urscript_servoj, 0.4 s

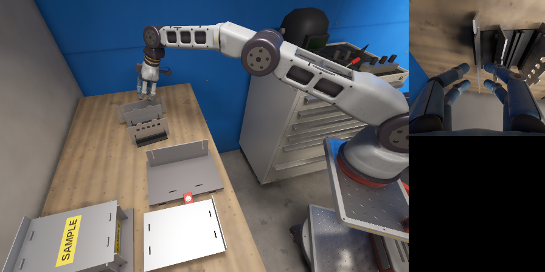R joints 9 69 29 14 64 -142, 1138 -89 135, 35 16 -92, -61 78 -10, 26, tips 19 -21 147, 18 21 147, -18 21 147, -18 -21 147. Torso joints 432. Base. Camera 676 532 606, 20 -67 -71, -96 -29 0
servoj([0.1633, 1.2042, 0.4992, 0.2393, 1.1114, -2.4868])
rq_move(203)
set_thumb([0.019, -0.021, 0.147])
set_index([0.018, 0.021, 0.147])
set_middle([-0.018, 0.021, 0.147])
set_ring([-0.018, -0.021, 0.147])
set_torso([0.432])
set_base([0.000, 0.000, 0.0000])

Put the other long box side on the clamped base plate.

servoj([0.1671, 1.2412, 0.5091, 0.2540, 1.0795, -2.5110])
rq_move(230)
set_thumb([0.019, -0.013, 0.147])
set_index([0.018, 0.013, 0.147])
set_middle([-0.018, 0.014, 0.147])
set_ring([-0.018, -0.014, 0.147])
set_base([0.000, 0.000, 0.0001])
